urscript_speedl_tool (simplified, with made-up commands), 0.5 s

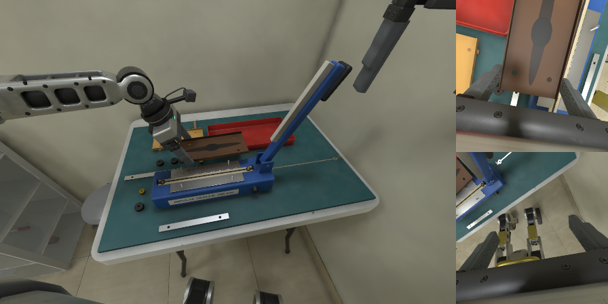R 232 97 205, 0 100 0, 99 0 -16, 110. L -117 356 349, 33 94 7, 21 0 -98, 90. Base. Head 9 47. Camera 494, 0 73 68, 100 0 0

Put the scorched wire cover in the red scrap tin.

right: speedl(in_tool([0.000, 0.000, 0.000, 0.00, 0.00, 0.00]), a=5)
right: rq_move(0)
left: speedl(in_tool([0.111, -0.174, 0.113, -0.01, 0.00, 0.02]), a=5)
left: rq_move(55)
set_base([0.000, 0.000, 0.000])
set_head([0.00, 0.00])
